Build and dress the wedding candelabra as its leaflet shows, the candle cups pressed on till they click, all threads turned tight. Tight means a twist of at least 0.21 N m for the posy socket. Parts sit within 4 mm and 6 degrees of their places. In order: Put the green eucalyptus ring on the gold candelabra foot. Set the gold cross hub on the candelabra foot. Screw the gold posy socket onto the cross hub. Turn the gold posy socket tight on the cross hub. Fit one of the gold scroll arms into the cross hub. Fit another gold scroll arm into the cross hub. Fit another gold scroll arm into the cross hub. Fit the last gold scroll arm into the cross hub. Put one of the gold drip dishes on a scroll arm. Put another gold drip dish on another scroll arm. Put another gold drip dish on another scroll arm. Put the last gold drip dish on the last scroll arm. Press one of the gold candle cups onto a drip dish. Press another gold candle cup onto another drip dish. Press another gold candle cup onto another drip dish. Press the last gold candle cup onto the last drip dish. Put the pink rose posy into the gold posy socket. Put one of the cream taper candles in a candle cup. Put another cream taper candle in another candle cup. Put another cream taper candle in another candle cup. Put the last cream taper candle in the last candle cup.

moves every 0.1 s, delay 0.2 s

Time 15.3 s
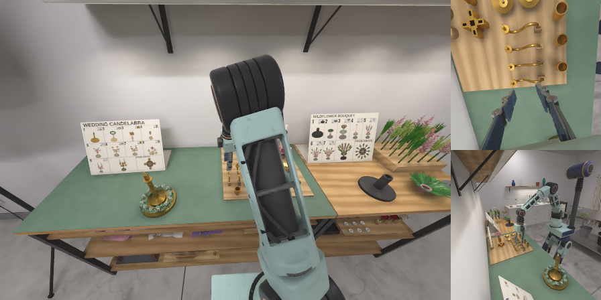C540 R513635395498600507517507402052e512522314

R544499532498504499500
R543503532499504500500
R541507532499504500500
R540512533499504500500
R538519533499503499500
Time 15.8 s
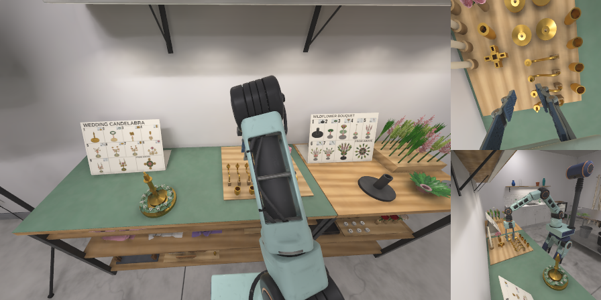C540 R537635412499600502510502400052e521535330

R532523530499502499500
R525526526500502500500
R518523521
R512518514
R506511508
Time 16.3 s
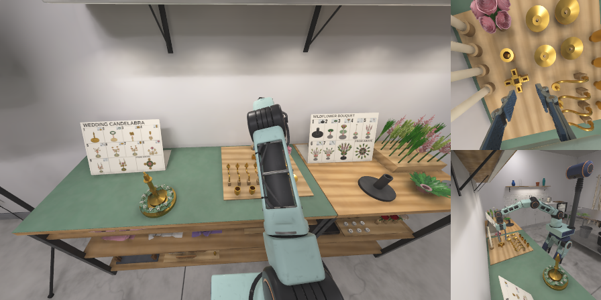C540 R553647427500600499505499400052e533557344

R503506505
hold
R500501501
hold
hold
